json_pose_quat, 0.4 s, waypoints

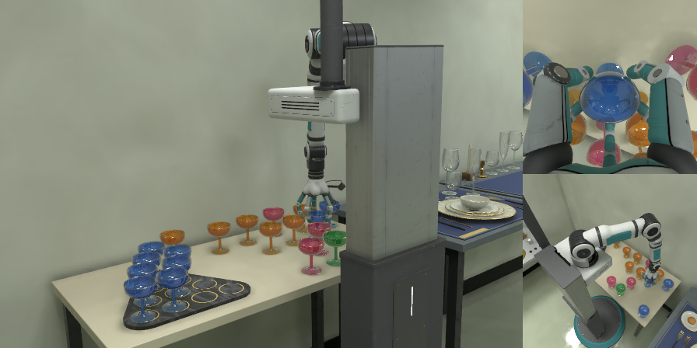R 476 -236 831, 0 0 -100, 28 96 0, 89, tips 0 -52 147, 50 -16 146, 30 42 147, -31 42 146, -50 -16 146. Base. Camera -978 1059 1398, 80 -57 -20, -59 -81 -3
{"arm": {"position": [0.476, -0.236, 0.831], "rotation": [0.002, -0.139, -0.990, 0.002], "gripper": 0.089, "thumb": [0.000, -0.052, 0.147], "index": [0.050, -0.016, 0.146], "middle": [0.030, 0.042, 0.147], "ring": [-0.031, 0.042, 0.146], "little": [-0.050, -0.016, 0.146]}, "base": [0.000, 0.000, 0.000]}

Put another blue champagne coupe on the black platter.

{"arm": {"gripper": 0.064, "thumb": [0.000, -0.035, 0.144], "index": [0.028, -0.009, 0.142], "middle": [0.017, 0.024, 0.142], "ring": [-0.018, 0.024, 0.142], "little": [-0.028, -0.009, 0.142]}}
